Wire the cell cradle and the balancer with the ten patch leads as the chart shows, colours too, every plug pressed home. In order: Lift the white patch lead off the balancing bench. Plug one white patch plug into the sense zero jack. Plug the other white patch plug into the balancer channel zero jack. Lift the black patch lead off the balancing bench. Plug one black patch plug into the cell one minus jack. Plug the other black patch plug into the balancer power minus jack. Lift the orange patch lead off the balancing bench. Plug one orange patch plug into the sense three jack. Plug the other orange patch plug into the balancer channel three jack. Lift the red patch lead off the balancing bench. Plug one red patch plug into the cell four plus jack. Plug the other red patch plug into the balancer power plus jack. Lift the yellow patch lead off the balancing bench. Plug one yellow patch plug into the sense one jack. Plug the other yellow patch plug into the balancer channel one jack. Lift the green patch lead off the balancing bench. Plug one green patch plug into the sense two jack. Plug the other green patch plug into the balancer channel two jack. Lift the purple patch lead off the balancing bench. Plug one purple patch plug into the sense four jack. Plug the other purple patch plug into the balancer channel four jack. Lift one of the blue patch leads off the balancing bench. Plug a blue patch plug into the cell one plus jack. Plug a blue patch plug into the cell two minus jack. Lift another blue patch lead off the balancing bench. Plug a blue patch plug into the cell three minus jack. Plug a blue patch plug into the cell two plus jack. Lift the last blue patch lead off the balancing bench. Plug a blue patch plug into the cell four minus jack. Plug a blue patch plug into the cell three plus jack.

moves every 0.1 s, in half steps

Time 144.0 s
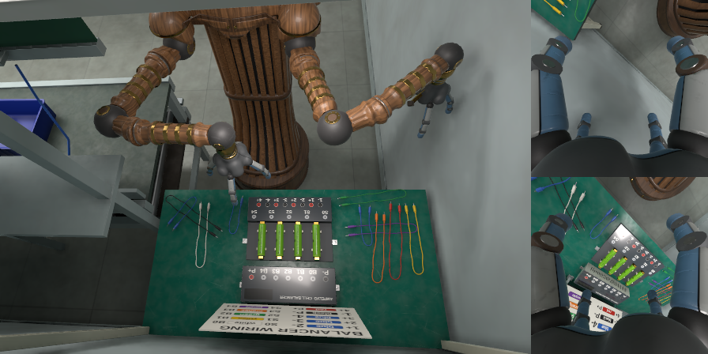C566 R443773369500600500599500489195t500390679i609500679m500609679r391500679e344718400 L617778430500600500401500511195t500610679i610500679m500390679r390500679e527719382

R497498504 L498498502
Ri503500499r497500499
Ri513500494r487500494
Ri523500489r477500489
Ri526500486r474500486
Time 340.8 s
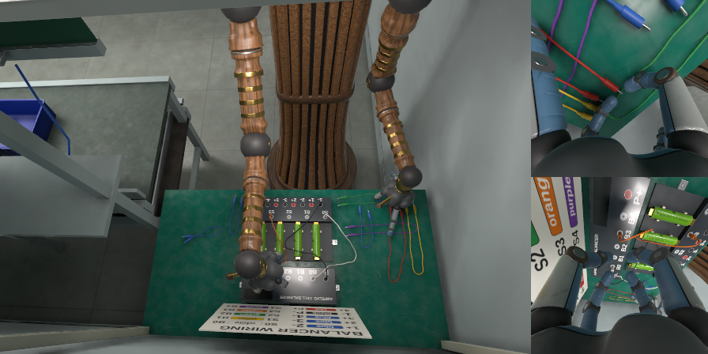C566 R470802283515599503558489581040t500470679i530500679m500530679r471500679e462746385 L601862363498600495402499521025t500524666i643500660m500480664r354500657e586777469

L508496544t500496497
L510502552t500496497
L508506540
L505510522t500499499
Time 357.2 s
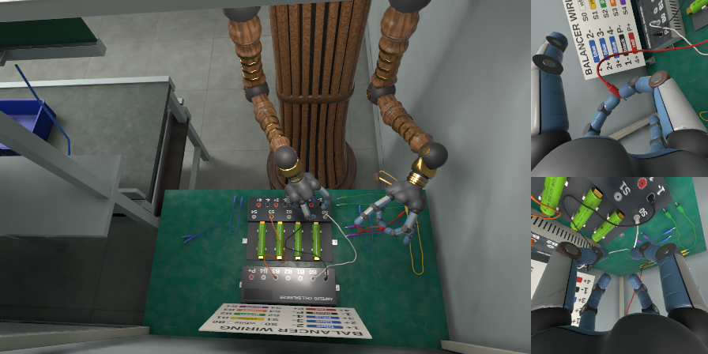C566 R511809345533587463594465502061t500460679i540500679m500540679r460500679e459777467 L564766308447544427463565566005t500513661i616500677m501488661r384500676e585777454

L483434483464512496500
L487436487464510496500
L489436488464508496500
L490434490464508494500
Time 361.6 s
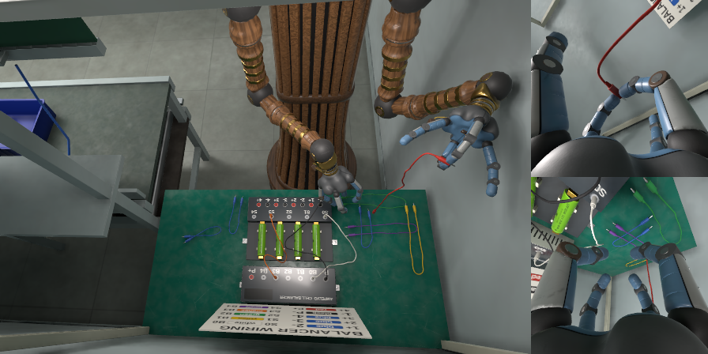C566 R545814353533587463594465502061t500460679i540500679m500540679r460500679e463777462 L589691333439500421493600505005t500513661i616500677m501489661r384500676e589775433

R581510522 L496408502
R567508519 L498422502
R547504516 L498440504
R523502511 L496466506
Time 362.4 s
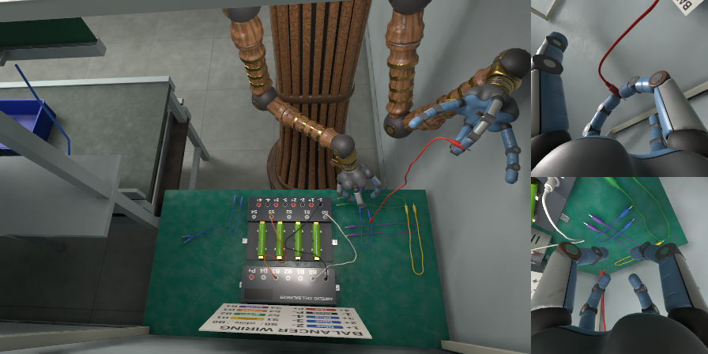C566 R561817357533587463594465502061t500460679i540500679m500540679r460500679e467777457 L589673333439500421493600505005t500513661i616500677m501489661r384500676e592767409

hold
L498498502
hold
hold
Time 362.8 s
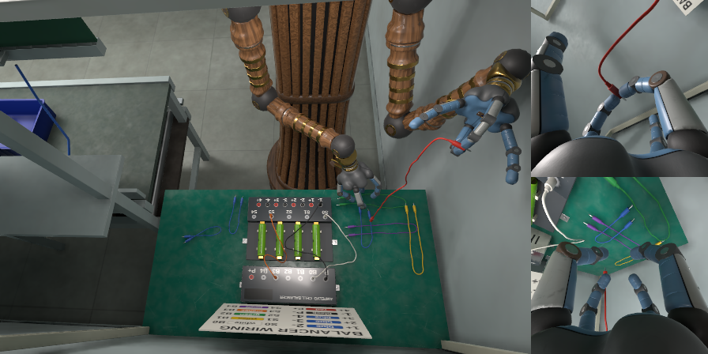C566 R561817357533587463594465502061t500460679i540500679m500540679r460500679e467777457 L589673333439500421493600505005t500513661i616500677m501489661r384500676e592767409

hold
hold
R498498502
hold
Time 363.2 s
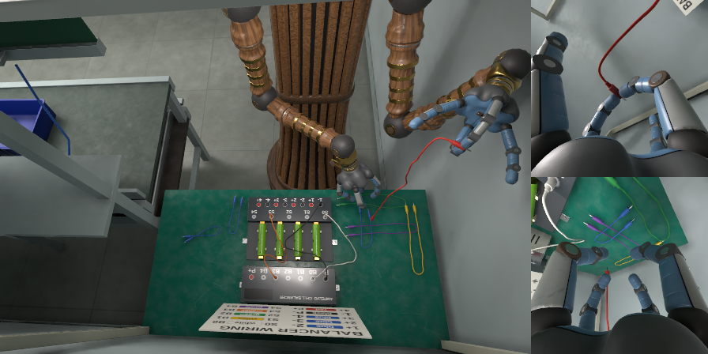C566 R561817357533587463594465502061t500460679i540500679m500540679r460500679e467777457 L589673333439500421493600505005t500513661i616500677m501489661r384500676e592767409

hold
hold
hold
hold
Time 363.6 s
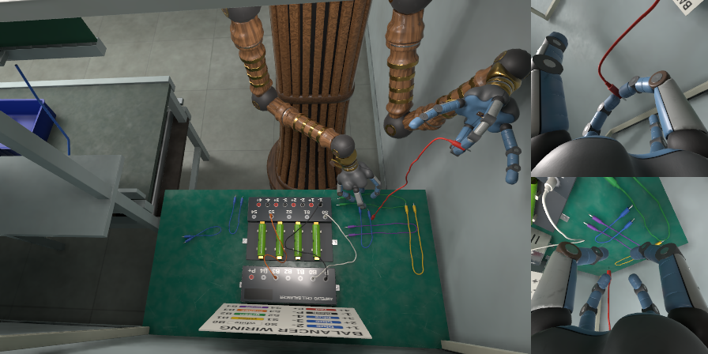C566 R561817357533587463594465502061t500460679i540500679m500540679r460500679e467777457 L589673333439500421493600505005t500513661i616500677m501489661r384500676e592767409

hold
hold
hold
hold
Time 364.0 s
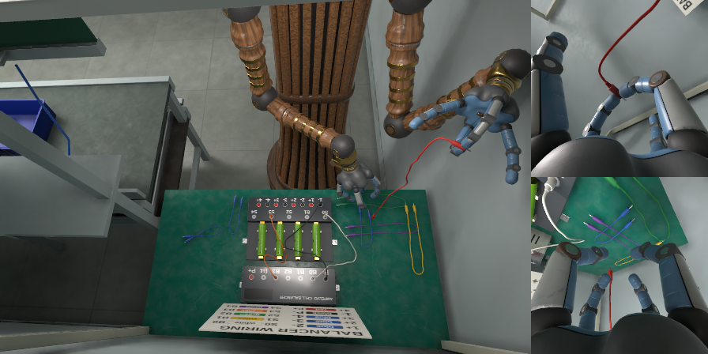C566 R561817357533587463594465502061t500460679i540500679m500540679r460500679e467777457 L589673333439500421493600505005t500513661i616500677m501489661r384500676e592767409

hold
hold
hold
hold
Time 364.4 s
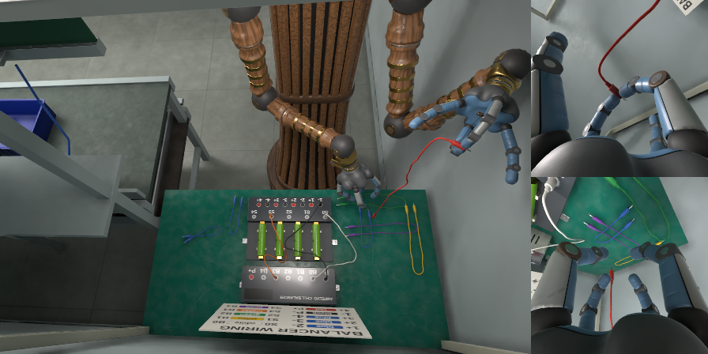C566 R561817357533587463594465502061t500460679i540500679m500540679r460500679e467777457 L589673333439500421493600505005t500513661i616500677m501489661r384500676e592767409

hold
hold
hold
hold
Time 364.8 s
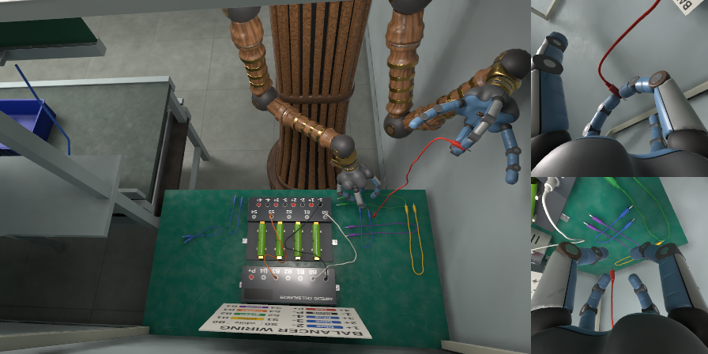C566 R561817357533587463594465502061t500460679i540500679m500540679r460500679e467777457 L589673333439500421493600505005t500513661i616500677m501489661r384500676e592767409

hold
hold
hold
hold
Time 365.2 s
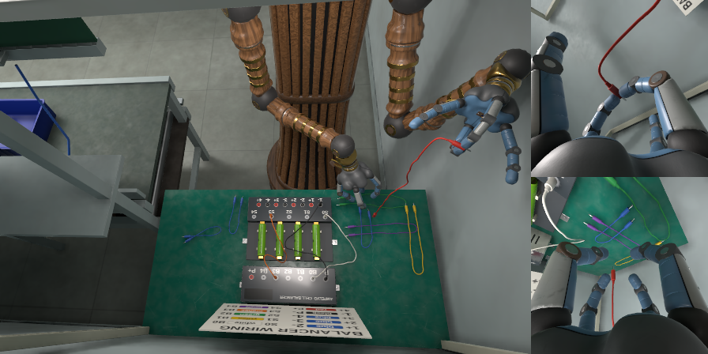C566 R561817357533587463594465502061t500460679i540500679m500540679r460500679e467777457 L589673333439500421493600505005t500513661i616500677m501489661r384500676e592767409

hold
hold
hold
hold
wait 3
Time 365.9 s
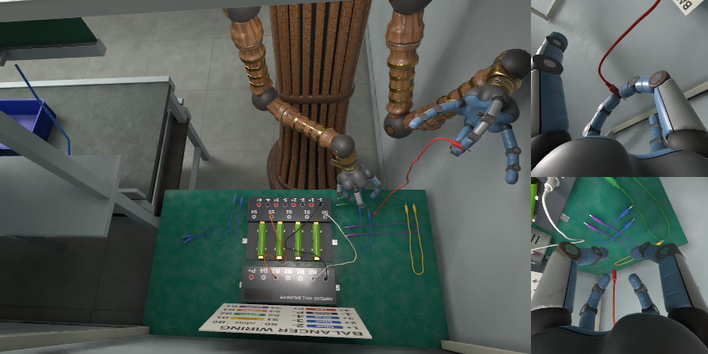C566 R561817357533587463594465502061t500460679i540500679m500540679r460500679e467777457 L589673333439500421493600505005t500513661i616500677m501489661r384500676e592767409

hold
hold
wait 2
Lm498516488
hold
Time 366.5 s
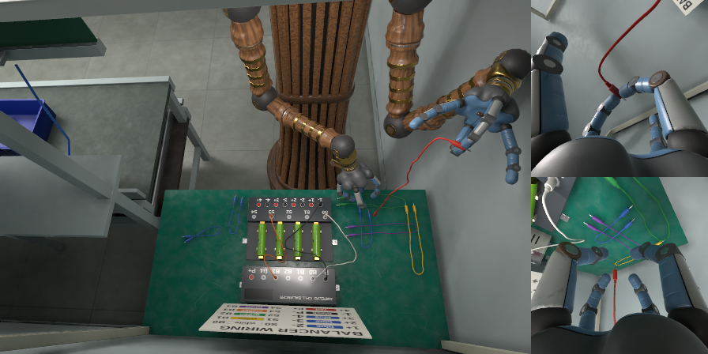C566 R561817357533587463594465502061t500460679i540500679m500540679r460500679e467777457 L589673333439500421493600505005t500513661i616500677m501489661r384500676e592767409

hold
hold
hold
hold
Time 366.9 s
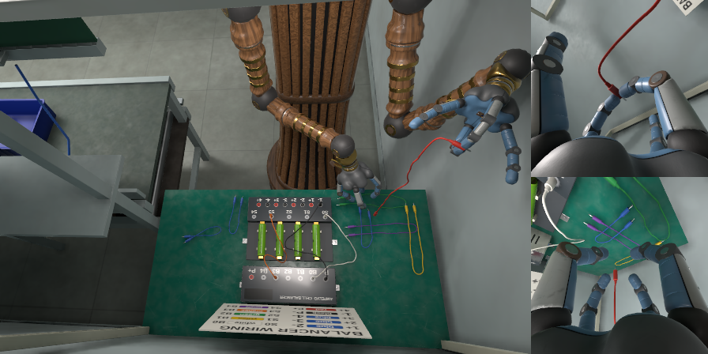C566 R561817357533587463594465502061t500460679i540500679m500540679r460500679e467777457 L589673333439500421493600505005t500513661i616500677m500489661r384500676e592767409

hold
hold
hold
hold
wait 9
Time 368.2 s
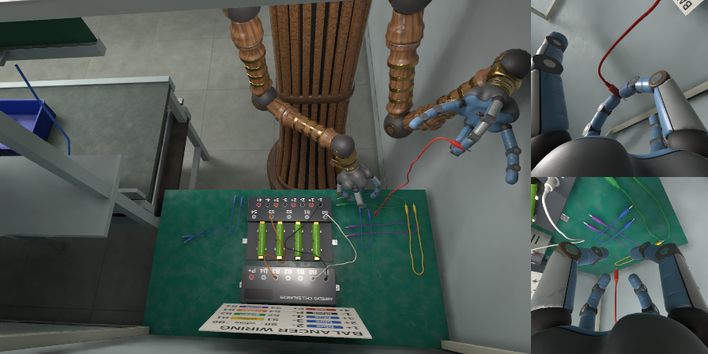C566 R561817357533587463594465502061t500460679i540500679m500540679r460500679e467777457 L589673333439500421493600505005t500513661i616500677m500489661r384500676e592767409

hold
hold
hold
hold
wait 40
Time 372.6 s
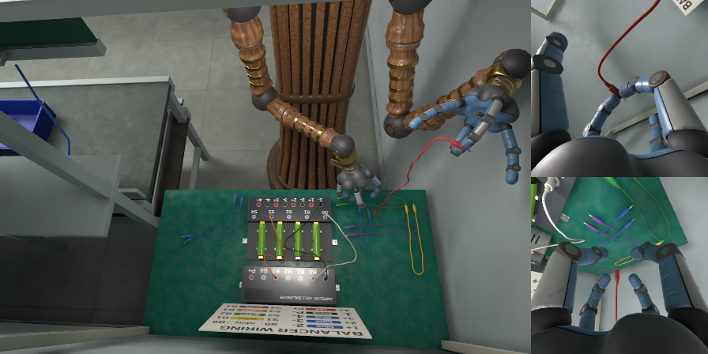C566 R561817357533587463594465502061t500460679i540500679m500540679r460500679e467777457 L589673333439500421493600505005t500513661i616500677m500489661r384500676e592767409

hold
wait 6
R502502494494500496500t500503500i496500500m500497500r504500500
R505506486488500493500t500502500i496500499m500497500r504500499
R511508479486500491500t500506498i491500497m500491497r510500497 Lt500489492m500516487
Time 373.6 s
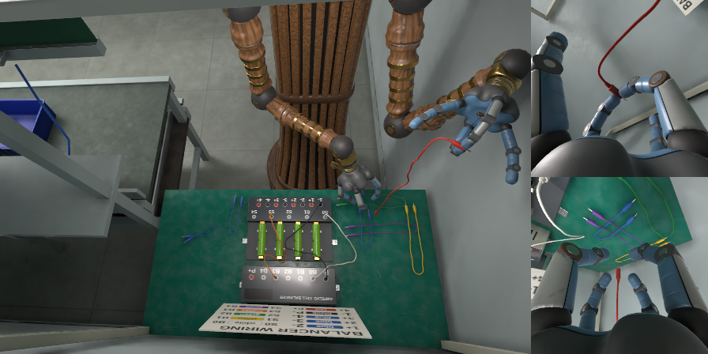C566 R562818354536583458592462504056t500462679i537500679m500538679r463500679e466777458 L589673333439500421493600505005t500513661i616500677m500489661r384500676e592767409

R517506471484500491500t500503500i497500500m500497500r503500500
R523504467488500493500t500503499i496500499m500496499r504500499
R527502469t500499501i502500501m500502501r499500501
R527500471t500503501i497500501m500497501r503500501
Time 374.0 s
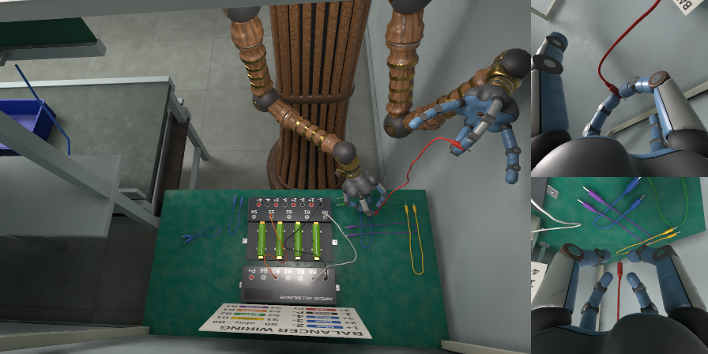C566 R568819346539579453591459507050t500465678i533500678m500534678r467500678e468777455 L589673333439500421493600505004t500513661i616500677m501489661r384500676e592767409

R525496473
R519496479t500504501
R513498485t500502499i497500499m500497499r504500499
R508496492t500507497i490500496m500491496r510500496
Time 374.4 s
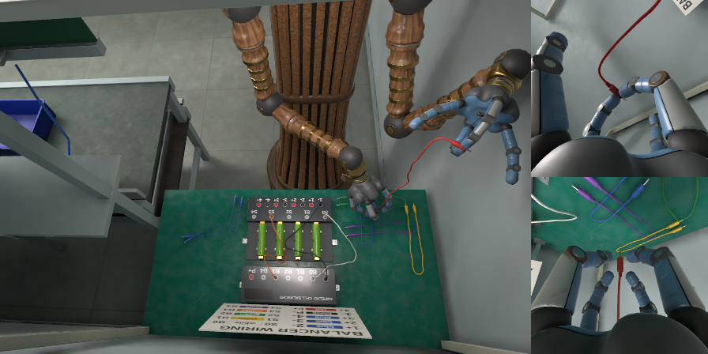C566 R572819341539579453591459507042t500469679i530500678m500531678r471500679e472776449 L589673333439500421493600505004t500513661i616500677m501489661r384500676e592767409

Rt500501500i499500500m500498500r501500500
Rt500500501r498500501
Rt500499501i502500502r499500502
Rt500504501i497500501m500497501r503500501
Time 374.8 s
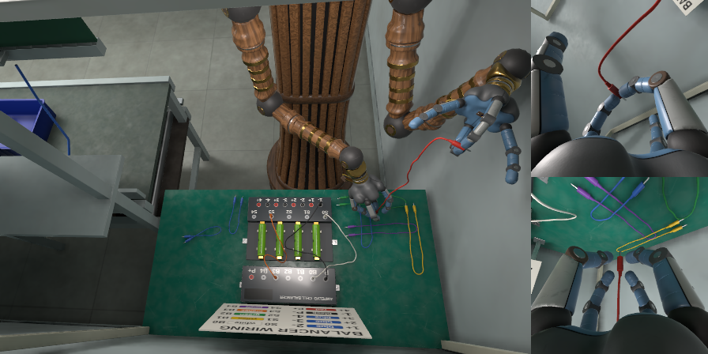C566 R573818341539579453591459507038t500471679i528500679m500529678r473500679e472776449 L589673333439500421493600505004t500513661i616500677m501489661r384500676e592767409

Rt500505500r505500500
Rt500505500i495500500m500495500r506500500
Rt500506500i494500500m500495500r506500500
Rt500505500m500495500r505500500
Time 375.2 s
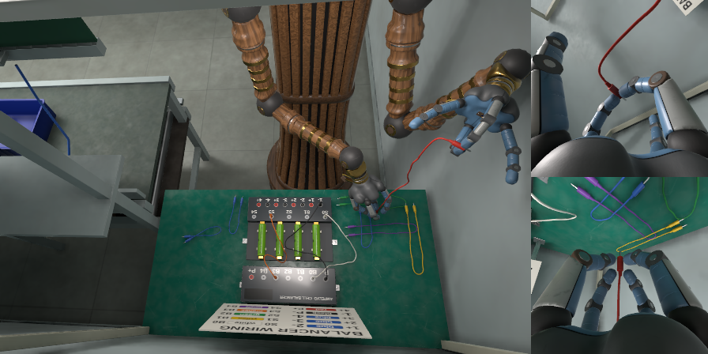C566 R573818341539579453591459507026t500478679i522500679m500523679r479500679e472776449 L589673333439500421493600505004t500513661i616500677m501489661r384500676e592767409

Rt500505500i494500500m500495500r506500500
Rt500505500i494500500m500494500r506500500
Rt500505500i494500500m500494500r506500500
Rt500505500i494500500m500494500r506500500
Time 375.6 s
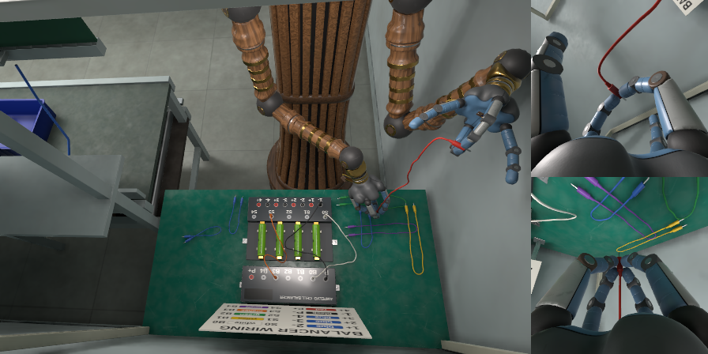C566 R573818341539579453591459507014t500484679i516500680m500517679r485500680e472776449 L589673333439500421493600505004t500513661i616500677m501489661r384500676e592767409

Rt500506499i493500499m500494499r507500499
Rt500501500i499500499r502500499
Rt500504497i491500494m500492495r509500494
Rt500509494i484500490m500486491r515500490
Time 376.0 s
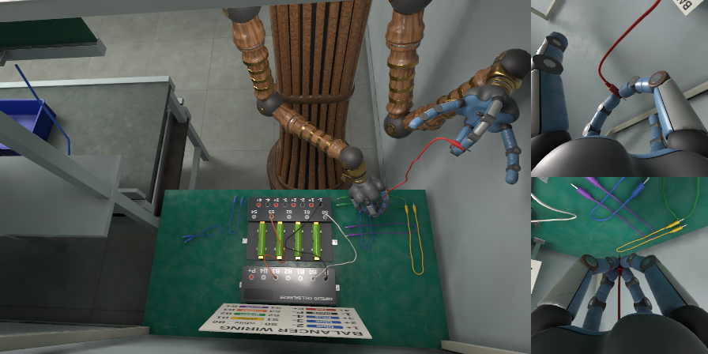C566 R573818341539579453591459507008t500486679i515500679m500514679r487500679e472776449 L589673333439500421493600505004t500513661i616500677m501489661r384500676e592767409

Rt500513492i480500488m500483489r520500488
Rt500512493r518500489
Rm499485491
hold
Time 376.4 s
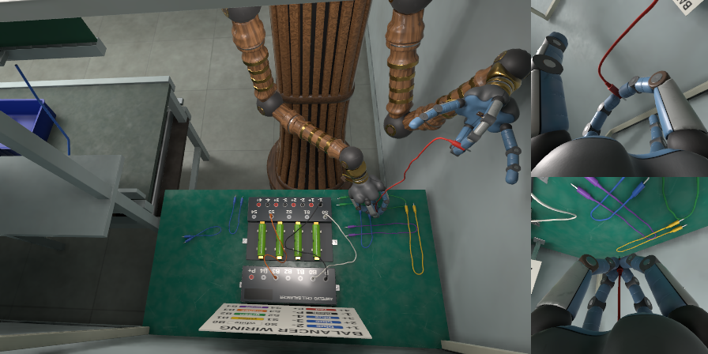C566 R573818341539579453591459507007t500487678i514500679m500513678r488500679e472776449 L589673333439500421493600505004t500513661i616500677m501489661r384500676e592767409

hold
R498486502
R498478502t500515491i476500485m500480487r523500485
R498484502t500516490i475500483m500478486r524500484
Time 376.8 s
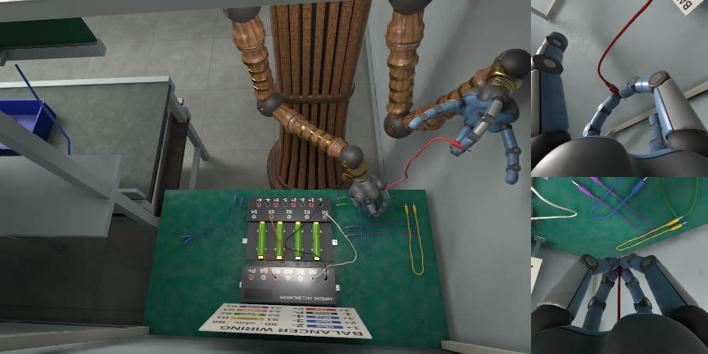C566 R573816341540579453591459507006t500487678i514500679m500513678r488500679e473776449 L589673333439500421493600505004t500513661i616500677m501489661r384500676e592767409

Ri474499483
Rr524500484
hold
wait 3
R474498507502502500500 L480514497504504500500m498516488
